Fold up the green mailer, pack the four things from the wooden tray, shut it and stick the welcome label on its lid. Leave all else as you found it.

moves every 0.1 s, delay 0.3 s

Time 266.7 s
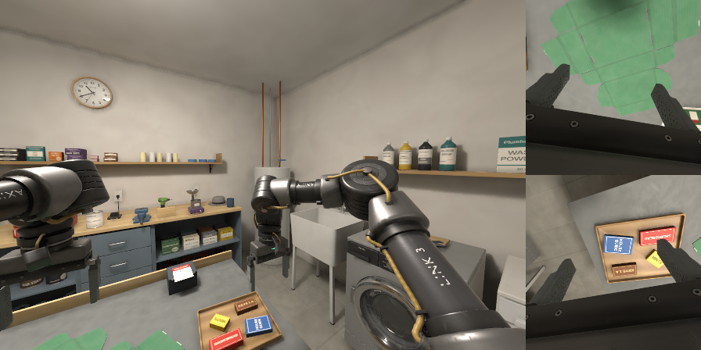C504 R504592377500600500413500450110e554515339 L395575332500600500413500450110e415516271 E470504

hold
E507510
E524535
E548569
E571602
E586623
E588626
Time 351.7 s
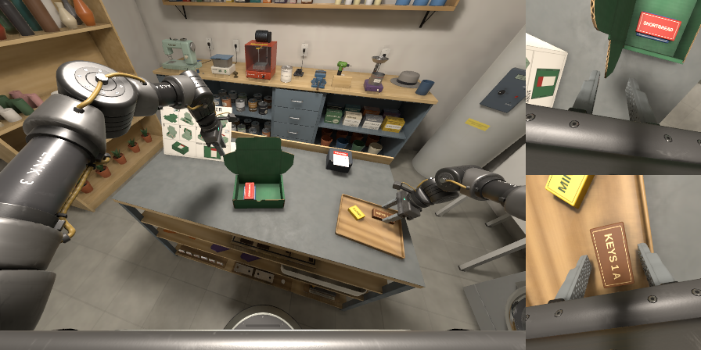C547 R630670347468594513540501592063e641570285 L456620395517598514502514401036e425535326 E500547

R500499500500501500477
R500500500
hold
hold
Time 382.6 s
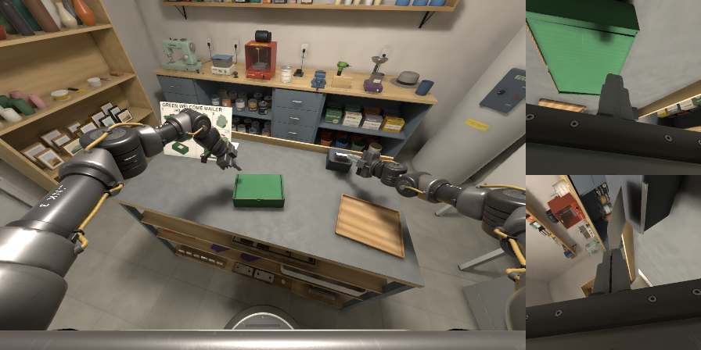C547 R600636407465534587489591460000e632580294 L473641389547587512501486599000e416564326 E500547

R434498474500494500500
R434498475500494500500
R433498474500494500500
R435497474500495500500e487505512
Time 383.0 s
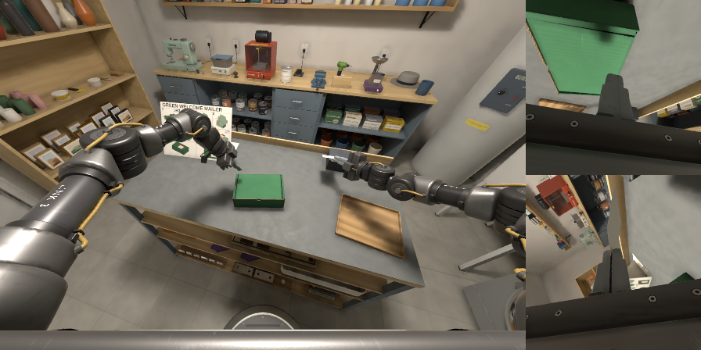C547 R578633398460535585491591459000e634576293 L473641389547587512501486599000e416564326 E500547

R435497474500495501500e483507515
R435498474500495500500e480507517
R434498474500494500500
R434498474500494500500
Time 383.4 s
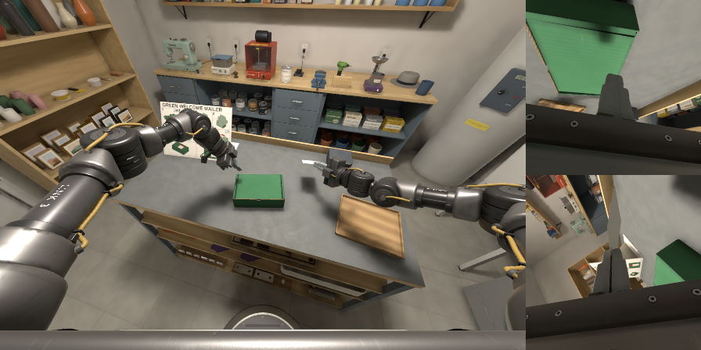C547 R553632388455535582494591459000e630579296 L473641389547587512501486599000e416565326 E500547

R435498474500495501500
R435498474500495500500e467514519
R436498475500495500500e463513520
R442501478500495500500e464513517
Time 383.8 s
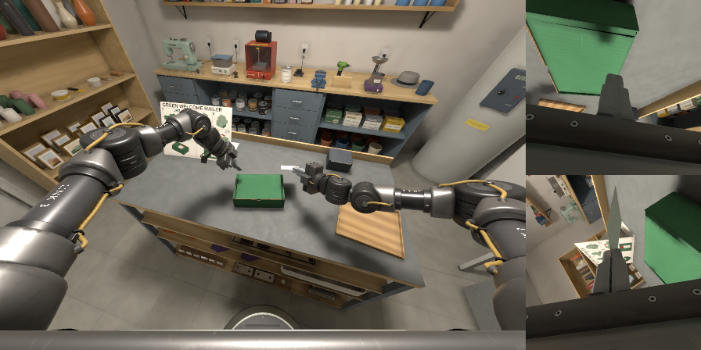C547 R529632379449535579497591458000e622582302 L473641389547587512501486599000e416564326 E500547

R457512485e470517510
R477521494
R492519500
hold
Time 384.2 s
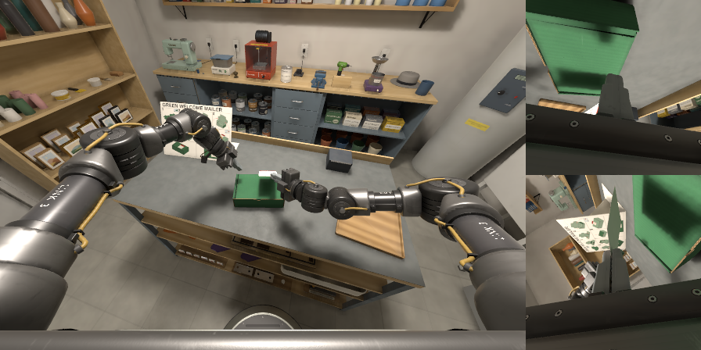C547 R506632370444535575500591458000e609588309 L473641389547587512501486599000e416564326 E500547

hold
R500500499
hold
hold
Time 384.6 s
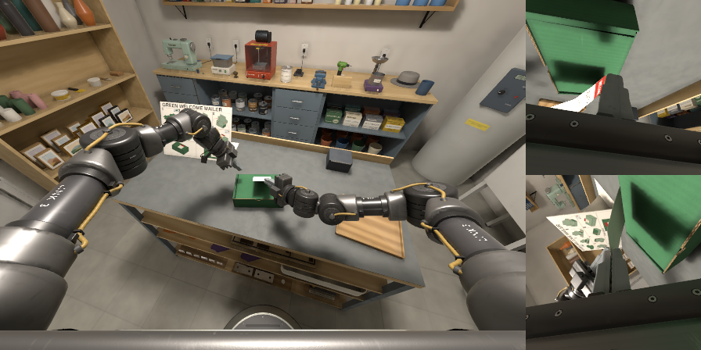C547 R502637369444534575500591458000e603593310 L473641389547587512501486599000e415564326 E500547

hold
R501501500
hold
hold
